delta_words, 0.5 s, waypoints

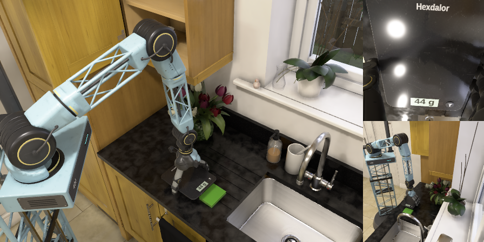R -64 1254 1082, -2 100 -2, 68 2 73, 152, tips 0 -89 177, 30 101 171, 0 101 171, -30 101 171. Camera 1314, -5 64 77, 100 8 0

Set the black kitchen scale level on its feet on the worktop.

R left 69 down 10 away 61 tipaway 0 close 1t500525507i500487506m500486506r500486506
